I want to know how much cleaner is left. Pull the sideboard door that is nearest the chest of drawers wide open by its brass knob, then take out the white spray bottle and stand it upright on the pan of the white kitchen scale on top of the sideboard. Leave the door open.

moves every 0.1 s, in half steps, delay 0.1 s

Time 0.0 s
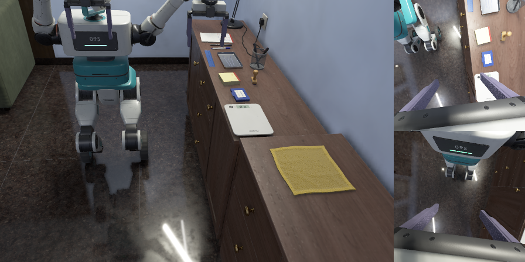C539 R406625546500600500599500514128e349584588 L519631558500600500599500514128e496592623

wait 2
L503500504500498500500
L508502513500494500500
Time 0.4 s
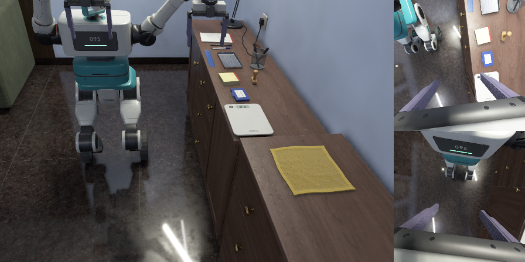C539 R406625546500600500599500514128e349584588 L519631558500600500599500514128e496592623

L516506520500492500500
L521508527502490500500
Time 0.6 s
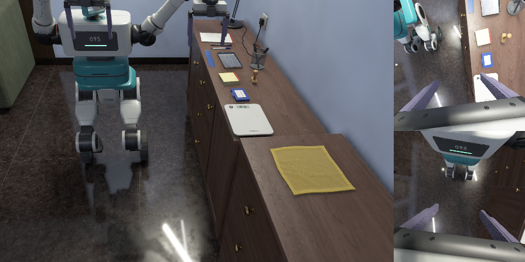C539 R406625546500600500599500514128e349584588 L520631559500600500599500517128e496593624

L524510535502486500500
L527514544502482502500
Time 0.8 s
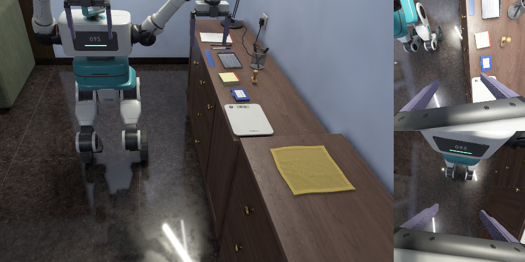C539 R406625546500600500599500514128e349584588 L523632563500600501598500521128e498593626

L530518550504480502500e512508538
L532524554504478502500e511508540
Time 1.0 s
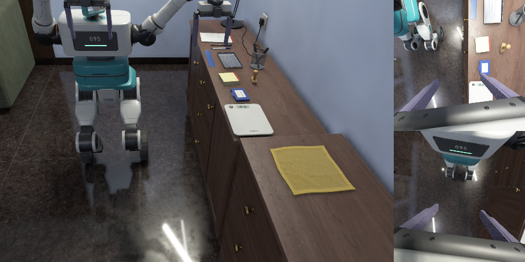C539 R406625546500600500599500514128e349584588 L526634568499600501596501528128e499595630

L531530560503476504500e515516546
L531538564505476505500
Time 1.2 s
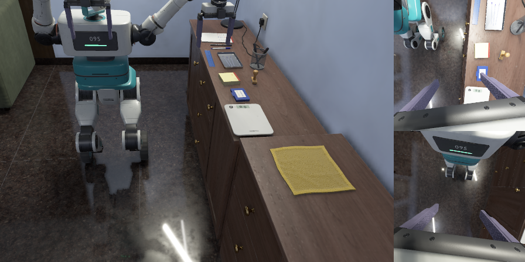C539 R406625546500600500599500514128e349583588 L530637574498600502593501537128e501595635

L526546566507474507500
L522554565507474507500
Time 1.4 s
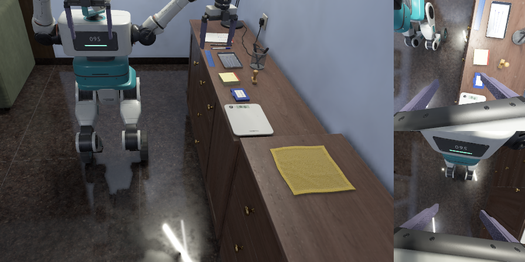C539 R406625546500600500599500514128e349584588 L533642581495600504589503545128e503598640

L516562564509476509500
L509570561509476511500
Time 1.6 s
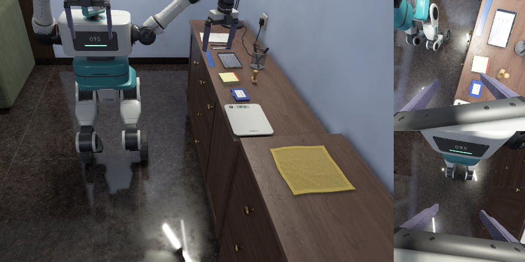C539 R406625546500600500599500514128e349584588 L535648589491599505584504554128e505602646

L502578555511478511500e527552546
L492582547510480513500e530560538
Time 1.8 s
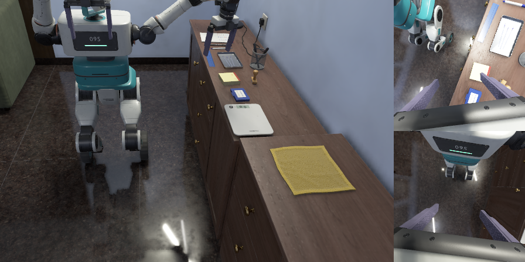C539 R406625546500600500599500514128e349584588 L536656595486599507578506562128e507606652

L483586538512482514500e526562533
L474586529513486512500e525564525
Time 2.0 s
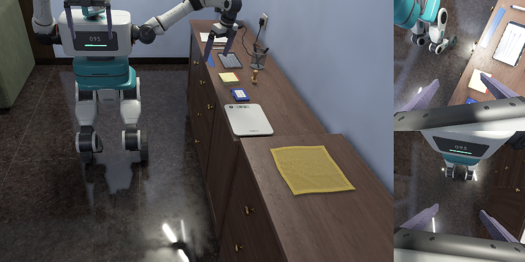C539 R406625546500600500599500514128e349584588 L534666600480598510573508568128e511613657

L464584518513486512500e524566519
L457580505513480512500e525568511
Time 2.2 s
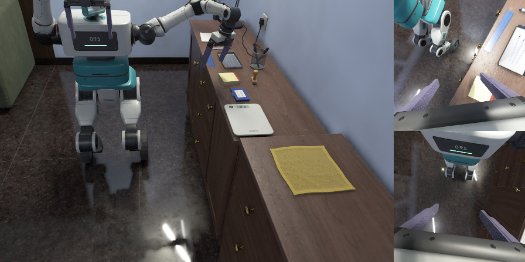C539 R406625546500600500599500514128e349584588 L531676603475596513569508572128e514620660

L450574494513476512500e524568503
L446566483513476510500e523566493
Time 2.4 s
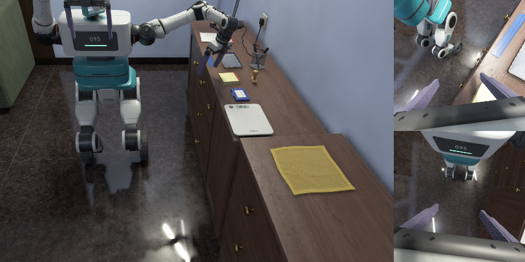C539 R406625546500600500599500514128e349584588 L526684603470594515562507578128e516628661

L440560477513480506500e522566483
L437552472514482504500e519556478
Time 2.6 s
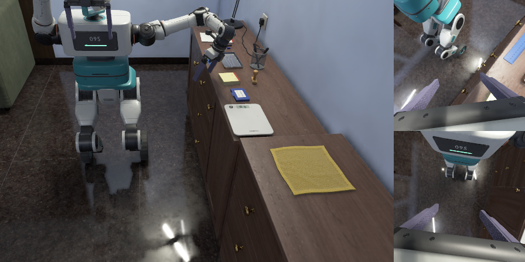C539 R406625546500600500599500514128e349584588 L520692601465592517555505584128e519635661

L435544470514484500500e518550470
L433536468514486498500e516544466
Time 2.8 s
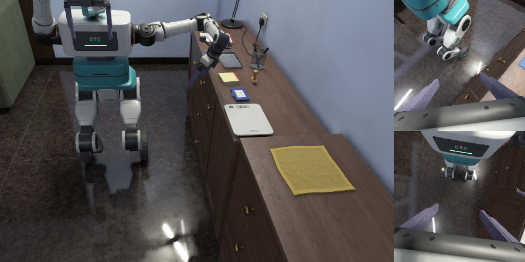C539 R406625546500600500599500514128e349584588 L512697598463591520549501587128e521642658

L435528468513488493500e515538458
L439522471511490489500e513532455
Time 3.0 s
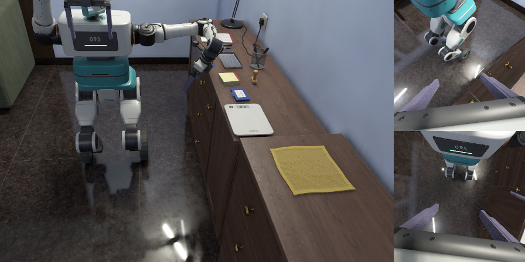C539 R406625546500600500599500514128e350584588 L505701594464590523545495589128e523647654

Re498496500 L441516473510492487500e510522453
L447510475510492483500e508512451
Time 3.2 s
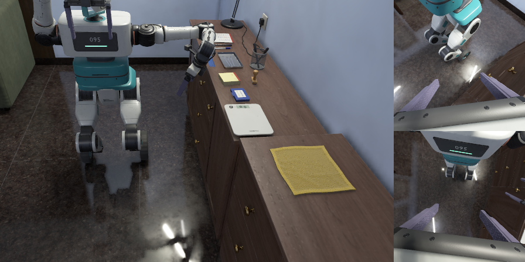C539 R406625546500600500599500514128e350585588 L498703591468591526541489590128e524650649

L452504478508492481500
L458504483505492478500
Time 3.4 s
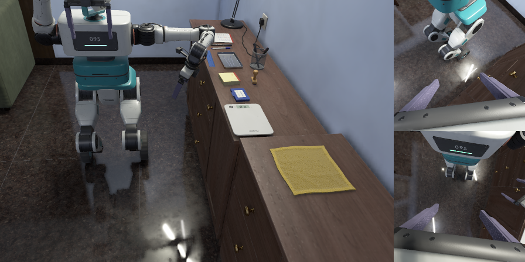C539 R406625546500600500599500514128e349584588 L492704588474592529538482591128e525652643

Re498500500 L465500486503492478500e503492458
L471496488501490476500e499484460
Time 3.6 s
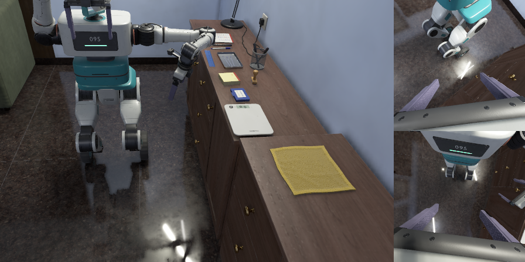C539 R406625546500600500599500514128e349584588 L488705586481593530533478592128e526652637

L475494489499490472500e497476459
L481494494499490474500e498476466
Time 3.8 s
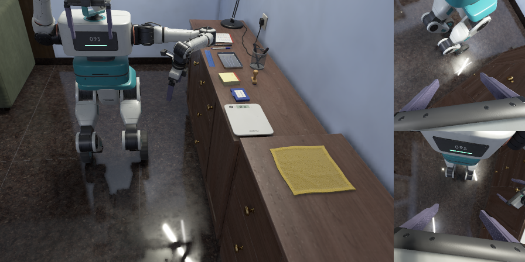C539 R406625546500600500599500514128e349584588 L485704585489595529527474593128e526651633

L488494497497490477500e495476471
L492492497497490477500e495474473
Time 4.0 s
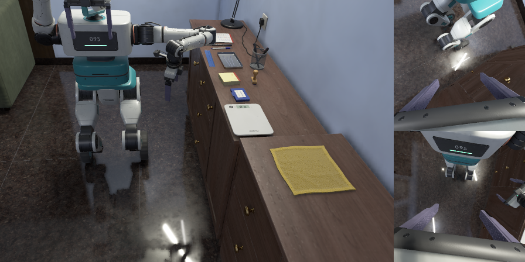C539 R406625546500600500599500514128e349584588 L483703585497596529521472594128e526648629

L496492498496490479500e495474477
L500492500494492479500e494476481
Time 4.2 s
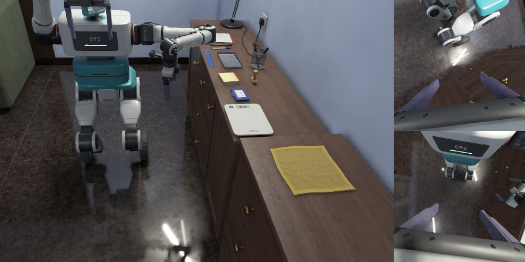C539 R406625546500600500599500514128e349584588 L483703584505596528515472595128e525645626

L502492500494492481500e495476487
L502492500496492483500e495478487
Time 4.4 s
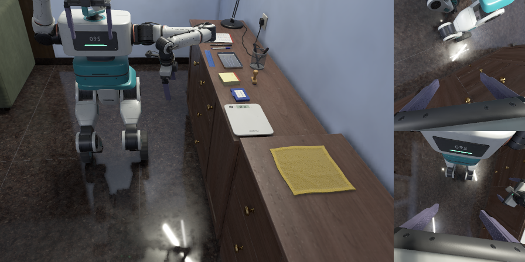C539 R406625546500600500599500514128e349583588 L483702584512596526510473596128e525642624

L504494500496494485500e495482489
L504496502495494489500
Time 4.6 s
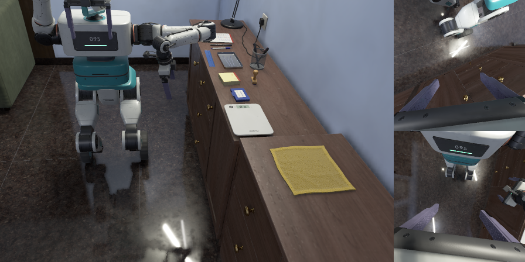C539 R406625546500600500599500514128e349584588 L483701584517595524505474597128e524640622

L502496502497494492500e497486496
L502496500497496494500
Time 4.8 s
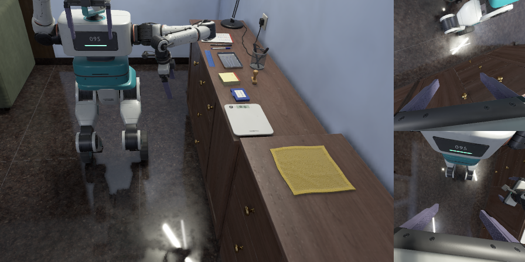C539 R406625546500600500599500514128e349584588 L484700585520595523502476597128e524638622

L502496500498498496500
hold
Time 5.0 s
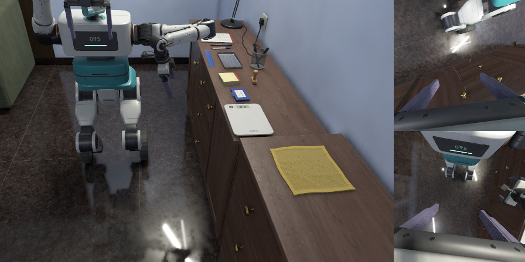C539 R406625546500600500599500514128e349584588 L484700585522595522500477597128e523637621

hold
L504502500500500500460
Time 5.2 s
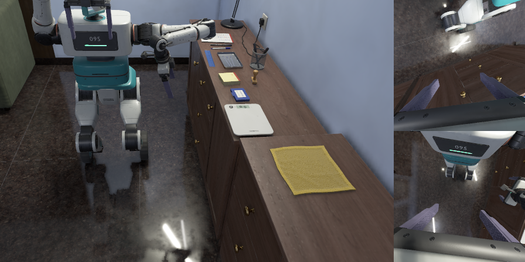C539 R406625546500600500599500514128e349584588 L484700585523595523500477597128e523637621

L520512500504500497460
L538526501509500491460
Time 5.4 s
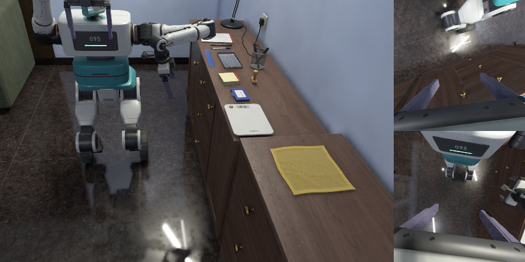C539 R406625546500600500599500514128e349584588 L485700585523595523500476597128e523637621

L560540501512498487460
L578548503514498486468e503516506
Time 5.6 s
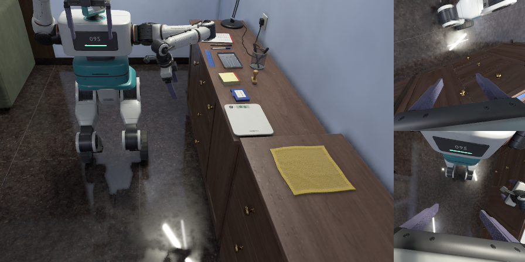C539 R406625546500600500599500514128e349584588 L490704585527592527499472596092e524638621

L586554504516498484500
L588556503518500482500
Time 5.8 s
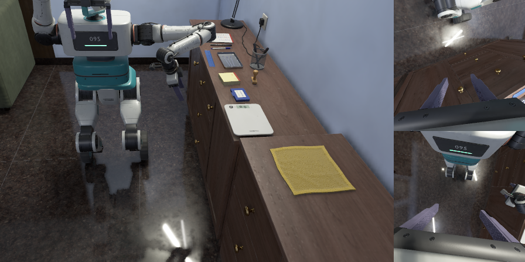C539 R406625546500600500599500514128e349584588 L499710585531589533496467594070e524640622

L590558505518500482500
L590558505516500484500
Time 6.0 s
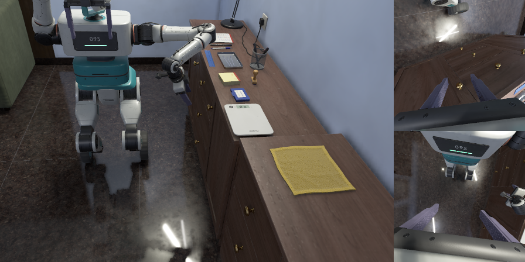C539 R406625546500600500599500514128e349584588 L509716586537584540493460591070e524642621

L585556510512500485500
L578554517507500489500e505534511
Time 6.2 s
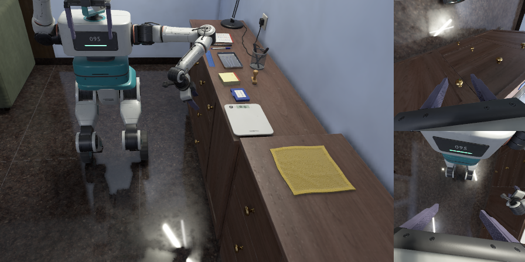C539 R406625546500600500599500514128e349584588 L519722587541579545490454588070e524644619

L562546522503500494500e507540525
L547538524e506530533
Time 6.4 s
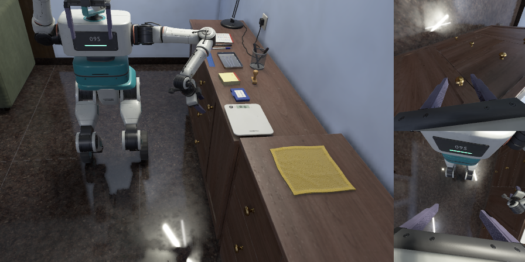C539 R406625546500600500599500514128e349584588 L527728589543576548488452587070e525647620

L536530520
L528524515
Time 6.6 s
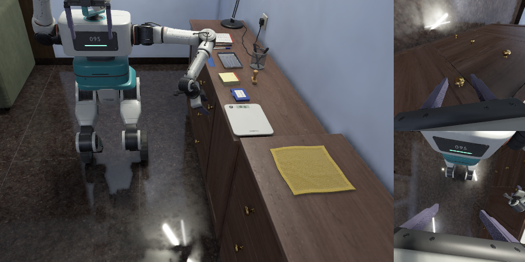C539 R406625546500600500599500514128e349584588 L532732592544576548488452587070e525651624

L515514510
L504504502
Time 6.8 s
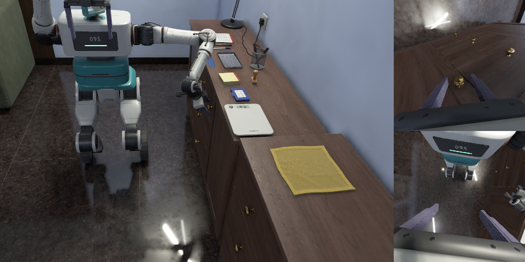C539 R406625546500600500599500514128e349584588 L534734594544576547488453587070e526652626

hold
L500498500500500500460
L500500500500500500460
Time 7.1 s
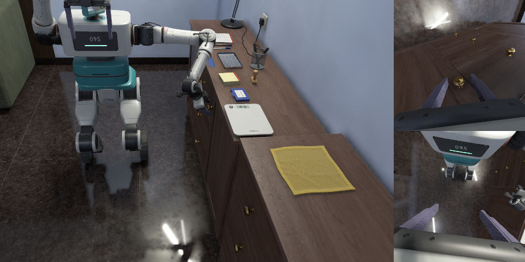C539 R406625546500600500599500514128e349584588 L534735594544576547488453587070e526652627

L500500500500500500460
L500500500500500500460
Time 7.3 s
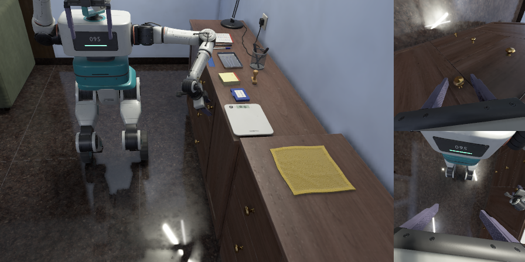C539 R406625546500600500599500514128e349584588 L534735594544577547488453587058e526652627

L500500500500500500464
hold
